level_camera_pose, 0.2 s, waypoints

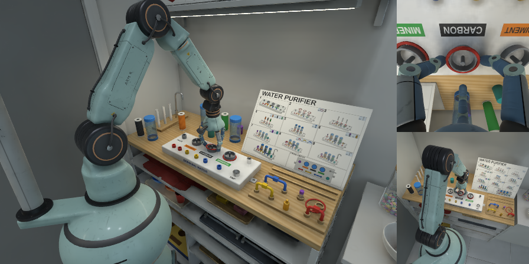R 47 532 854, 4 100 6, -32 -4 95, 71, tips 0 -42 147, 37 21 147, -40 23 146. Base. Camera 591, -3 48 88, 100 5 0
R512633463504600506468496595071t500500500i500500500m500500500 B500500500

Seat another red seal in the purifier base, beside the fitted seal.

R511633463506599509468494595069t500501499i499499500
